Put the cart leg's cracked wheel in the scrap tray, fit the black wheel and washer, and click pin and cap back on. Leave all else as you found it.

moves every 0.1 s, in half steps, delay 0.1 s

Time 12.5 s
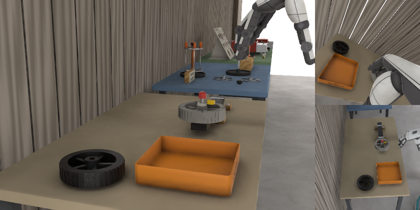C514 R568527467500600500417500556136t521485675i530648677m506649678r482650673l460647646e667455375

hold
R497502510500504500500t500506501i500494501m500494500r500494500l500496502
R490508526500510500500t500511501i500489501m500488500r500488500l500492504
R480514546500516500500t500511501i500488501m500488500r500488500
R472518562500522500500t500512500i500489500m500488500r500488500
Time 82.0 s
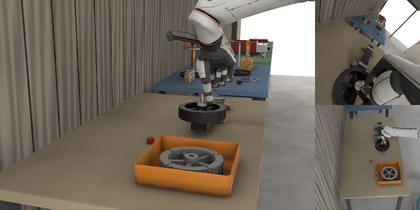C514 R542571543501600499535500594000t513557674i522583678m509564589r486561580l468559573e606487437

hold
R492494498t507525490i505471488
R499494497t501500500i500499500
Rt500499500i500501500
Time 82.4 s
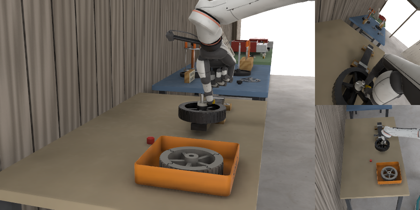C514 R542571543500600500534500594000t512556674i522584679m509564589r486561580l468559573e607486437

R497496496t500499500i500501500
Rt500499499i500501499
Rt501498499i500501499
Rt504489501i499507499m500499506r500499502l501498503
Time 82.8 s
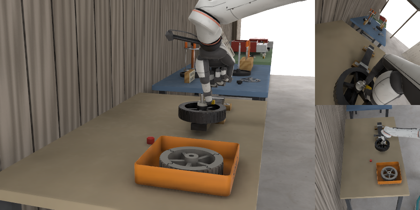C514 R541571542500600500534500594001t512553673i522587678m509564589r486561580l468559573e607486436

Rt506484502i499514499r500497509l501496505
Rt506484503i499513500m499498511r500499507l500499506
R505498498t505490502i500506500m499500506r500499504l501499504
R519498493m500502505r500500503
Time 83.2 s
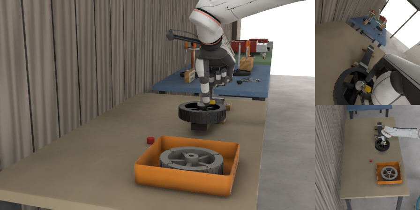C514 R542571542500600500534500594024t519536676i521601678m509562600r486559587l469556579e607485436

R535498488500498500500i500498500m500500503l501500502
R544498486m500499505r500500503l500500502
R543498485500498500500r500500503l500500502
R531500477500498500500l500500502
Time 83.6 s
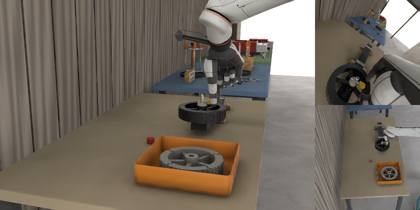C514 R550571540500600500532500595025t521534677i521600678m509561604r486558591l469556581e613479433

R517500468500498500500r500499502l501500503
R502502463r500499502
R490502466
R484500481
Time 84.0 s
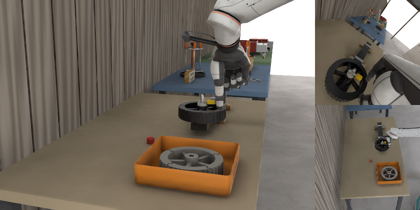C514 R550571533500600500531500595025t521534677i521600678m509561605r486557593l470556584e615474428

R485498495
R485498499
R487498500
R487498500
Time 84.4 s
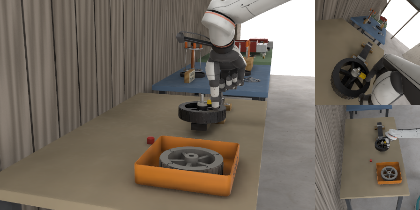C514 R547571532500600500532500595025t521534677i521600678m509561605r486557594l470556584e613476429

R487498500
R487498500
R483498503
Ri502498500
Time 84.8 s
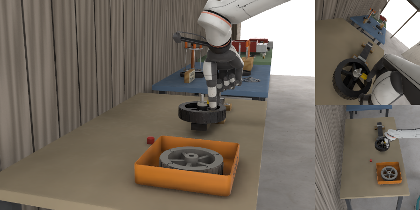C514 R546571533500600500533500594026t521534677i520601678m509561605r486557594l470556584e611478430

Ri502497500
hold
Ri502496500
R488496501
R503496499i503495500
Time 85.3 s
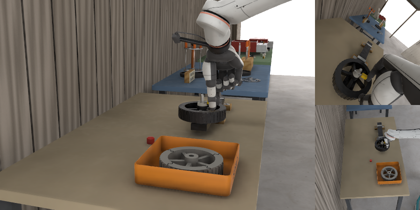C514 R546571533500600500534500594026t521534677i520601678m509561605r486557594l470556584e611478430

R520494496
R525476494
R523456493i501497499
R517448497i499501500
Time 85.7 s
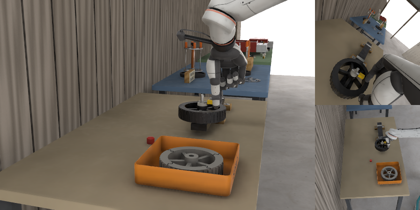C514 R549567532500600500532500595023t521534677i523596678m509561605r486557594l470556584e615474427

R510456498i498502500
R505474498m500500501
Ri499501500
R501498498
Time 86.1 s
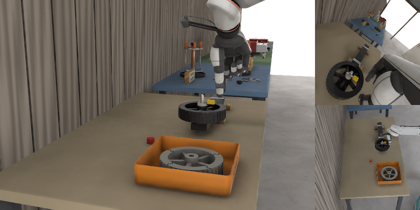C514 R551561532500600500531500595024t521534677i522598678m509561606r486557594l470556584e617472426

Ri500501500
hold
Rt500494501i500508501m499500505r500499501
Rt500480503i501520503m499502527r499497517l501497508
Rt500463501i502533501m497531558r497517557l501500536
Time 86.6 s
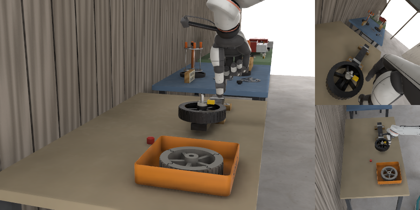C514 R551561532500600500531500595037t521526678i522609680m508561616r486555599l470555586e617472426

Rt501459497i505534498m496577562r496555574l496533564
Rt501471495i507528496m498573539r497588555l488582554
Rt501486497m500550511r499573520l489586521
Rt500495499m501522500l495550496
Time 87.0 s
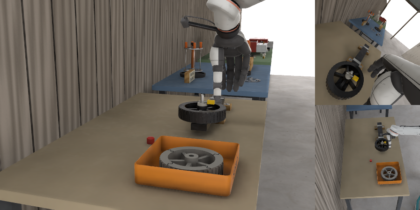C514 R551561532500600500531500595136t522485675i529647677m505639678r482637675l460627654e617472426

Rr500513498l501516494
Rr500505499l501505497
R501496498t500503501i500494501m500496500r500499499l500497502
R493486497500498500500t500508501i500488501m500490500r500492499l500491505
